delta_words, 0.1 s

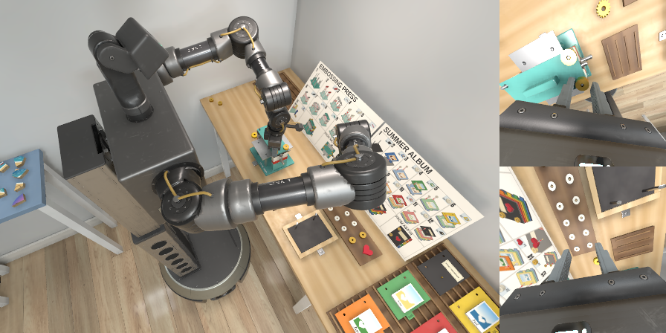R 286 873 481, -1 100 0, -94 0 -34, 46. L 72 873 642, 0 100 -1, -19 0 -98, 31. Base. Camera 1027, -3 84 54, 100 4 0

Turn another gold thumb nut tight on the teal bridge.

R right 0 L away 1 ccw 31 B500500500
